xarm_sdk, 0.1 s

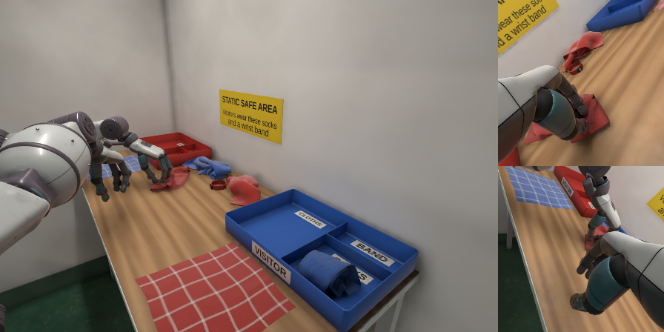R 469 -5 92, 0 0 -100, 73 68 0, 42, tips 21 26 153, 30 89 155, 6 89 155. L 654 139 36, 11 -8 -99, -85 51 -13, 9, tips 21 -43 153, 30 -73 154, 6 -73 155. Base. Camera 382 -884 477, 54 76 -36, 82 -57 1
right.set_servo_cartesian([468.9, -4.6, 92.2, 179.9, -0.1, 133.1])
right.set_gripper_position(302)
right.move_thumb(20.9, 26.5, 153.3)
right.move_index(29.6, 89.0, 154.5)
right.move_middle(6.0, 89.4, 154.8)
left.set_servo_cartesian([654.3, 138.7, 36.0, -172.4, -0.5, -121.0])
left.set_gripper_position(67)
left.move_thumb(21.2, -43.4, 153.3)
left.move_index(29.5, -72.9, 154.1)
left.move_middle(5.7, -73.3, 154.6)
base.move(0.0, 0.0, 0.0)

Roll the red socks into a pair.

right.set_servo_cartesian([468.9, -4.7, 92.2, 179.9, -0.1, 133.1])
right.set_gripper_position(304)
right.move_thumb(20.9, 26.4, 153.2)
right.move_index(29.6, 89.7, 154.5)
right.move_middle(6.0, 88.8, 154.3)
left.set_servo_cartesian([654.2, 138.5, 32.6, -172.4, -0.5, -121.0])
left.set_gripper_position(70)
left.move_thumb(21.5, -43.2, 153.0)
left.move_index(29.5, -73.4, 154.2)
left.move_middle(5.8, -73.7, 154.5)
base.move(-0.1, -0.1, 0.0)
